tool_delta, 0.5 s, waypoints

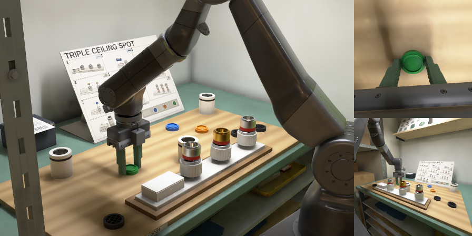R -116 544 1054, 0 100 0, 67 0 75, 44. Base. Camera 574, 1 36 93, 100 -1 0

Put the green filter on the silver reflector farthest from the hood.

R483531453500500500489 B500500500
